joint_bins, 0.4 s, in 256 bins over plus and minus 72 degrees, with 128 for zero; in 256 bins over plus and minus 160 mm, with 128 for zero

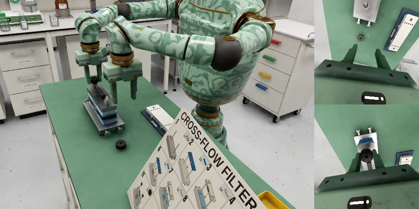R joints 94 11 -88 62 -127 111 103, 570 -66 144, -1 1 -100, -100 -2 1, 34. L joints 97 31 -85 80 130 -119 -1, 547 182 182, 0 1 -100, -100 1 0, 53. Torso joints 372. Base. Camera 818 850 591, -44 -74 -52, -87 49 3

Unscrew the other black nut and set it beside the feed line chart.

131 128 121 128 137 122 40 57 128 128 128 128 128 128 128 124 129 128 128 128
